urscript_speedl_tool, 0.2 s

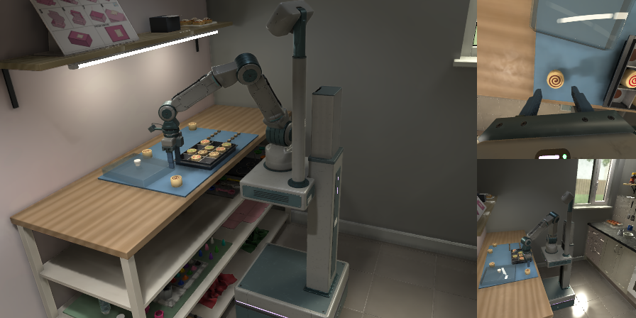R -305 664 1503, -1 100 0, 24 0 97, 59. Base. Camera 781, -2 40 91, 100 6 0

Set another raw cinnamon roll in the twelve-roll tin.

speedl(in_tool([0.009, -0.004, 0.032, 0.00, 0.00, 0.00]), a=5)
rq_move(118)
set_base([0.000, 0.000, 0.00])
